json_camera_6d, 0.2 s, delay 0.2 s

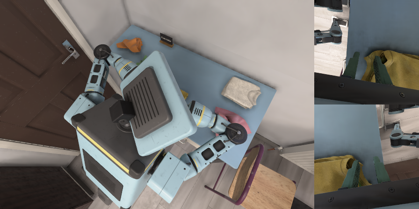R 71 70 938, -3 29 96, -59 77 -25, 31. L -19 0 972, 25 46 85, 59 -77 25, 32. Base. Camera 1746, -10 -38 -92
{"right": {"position": [0.071, 0.070, 0.938], "rotation": [0.806, 0.574, -0.145, -0.591, 0.766, -0.254], "gripper": 0.031}, "left": {"position": [-0.019, 0.000, 0.972], "rotation": [-0.770, -0.437, 0.465, 0.587, -0.770, 0.248], "gripper": 0.032}, "base": [0.000, 0.000, 0.000]}

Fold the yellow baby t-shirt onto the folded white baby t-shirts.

{"right": {"position": [0.076, 0.046, 0.913], "rotation": [0.807, 0.573, -0.144, -0.590, 0.766, -0.257], "gripper": 0.038}, "left": {"position": [-0.017, -0.020, 0.947], "rotation": [-0.772, -0.438, 0.461, 0.587, -0.769, 0.252], "gripper": 0.038}, "base": [0.000, 0.000, 0.000]}
